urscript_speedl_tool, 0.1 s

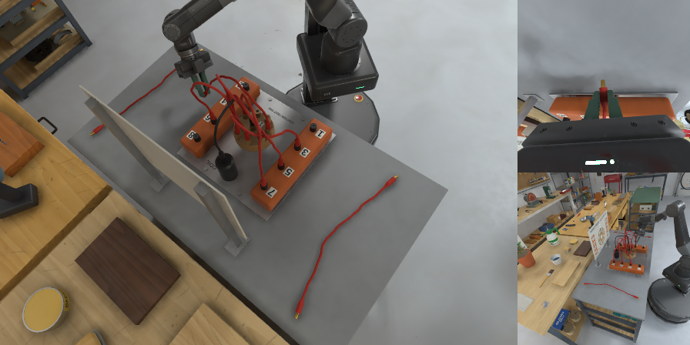R -275 925 742, 18 86 -48, 74 20 64, 14. Base. Camera 981, -9 90 42, 100 10 0

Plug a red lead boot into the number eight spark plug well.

speedl(in_tool([-0.002, -0.001, -0.004, 0.00, 0.00, 0.00]), a=5)
rq_move(255)
set_base([0.000, 0.000, 0.00])
